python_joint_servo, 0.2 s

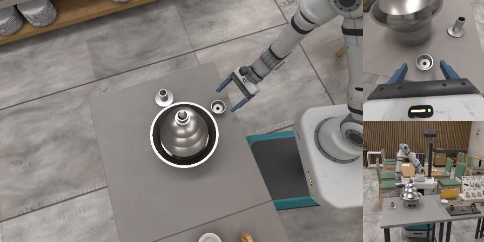R joints 55 34 138 93 46 11, 407 -214 79, 67 30 -68, 42 -91 0, 86. Torso joints 489. Camera 590 171 999, 0 -33 -95, -99 11 -4
arm.servo_j([0.957, 0.586, 2.409, 1.622, 0.807, 0.194])
arm.gripper.move(0.086)
torso.move(0.489)

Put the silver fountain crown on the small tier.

arm.servo_j([0.932, 0.621, 2.400, 1.671, 0.804, 0.159])
